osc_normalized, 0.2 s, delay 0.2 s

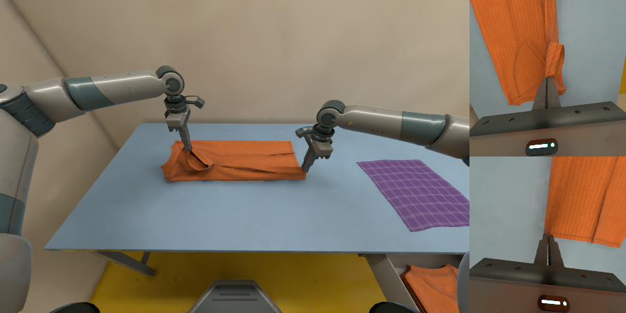R 581 -306 898, -1 0 -100, 100 1 -1, 4. L 627 193 982, -1 0 -100, -100 0 1, 2. Base. Head 0 45. Camera 138 -1 1414, 70 0 -71, 0 -100 0

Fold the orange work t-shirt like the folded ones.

[0.054, 0.000, -0.036, 0.000, 0.000, 0.000, 1.00, 0.159, 0.001, -0.101, 0.000, 0.000, 0.000, 1.00, 0.000, 0.000, 0.000, 0.000, 0.000]
